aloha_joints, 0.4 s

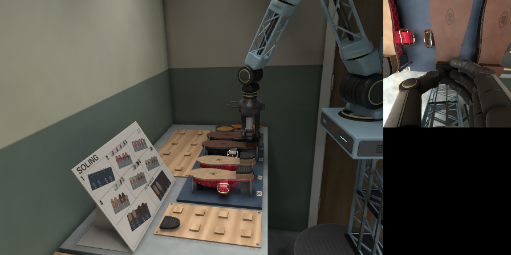R joints -19 23 -35 136 29 29 58, 481 -92 119, -1 1 -100, -14 -99 -1, 9, tips 0 -16 172, 30 15 176, 0 16 175, -30 16 175. Torso joints 489. Camera 593 1146 604, 12 -94 -33, -99 -10 -6
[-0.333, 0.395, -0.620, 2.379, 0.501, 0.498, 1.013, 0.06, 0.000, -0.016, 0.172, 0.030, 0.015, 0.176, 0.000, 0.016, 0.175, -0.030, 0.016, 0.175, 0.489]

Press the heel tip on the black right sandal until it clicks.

[-0.335, 0.397, -0.616, 2.388, 0.508, 0.480, 1.011, 0.46, 0.000, -0.052, 0.176, 0.030, 0.047, 0.178, 0.000, 0.044, 0.178, -0.030, 0.048, 0.178, 0.488]
